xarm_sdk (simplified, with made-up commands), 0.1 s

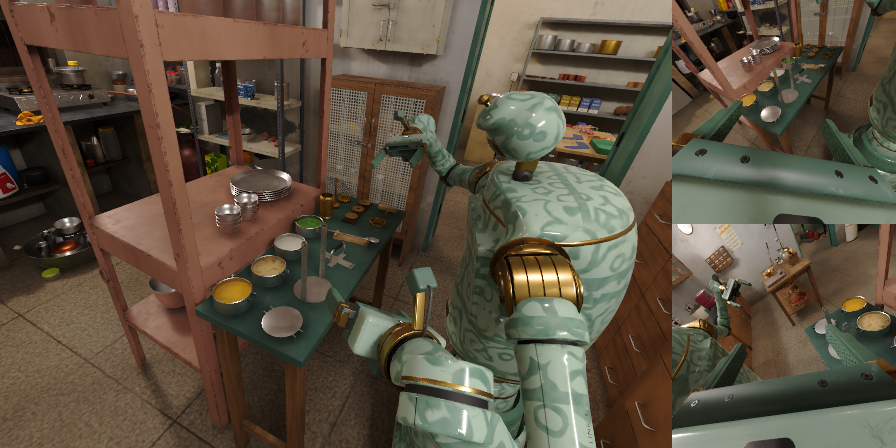R 377 -172 394, 25 92 -32, 90 -34 -29, 110. L 336 353 339, 45 -80 -39, -87 -31 -38, 110. Base. Camera 304 716 689, 21 -84 -50, -96 -28 6
right.set_servo_cartesian([376.8, -171.9, 393.6, -137.8, -64.8, 29.9])
right.set_gripper_position(850)
left.set_servo_cartesian([336.3, 353.3, 339.2, -135.6, -57.1, -110.1])
left.set_gripper_position(850)
base.move(0.0, 0.0, 0.0)

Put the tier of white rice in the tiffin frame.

right.set_servo_cartesian([377.3, -172.3, 393.4, -137.7, -64.8, 29.9])
left.set_servo_cartesian([336.8, 352.9, 339.2, -135.6, -57.1, -110.1])
base.move(22.9, 55.1, -0.4)
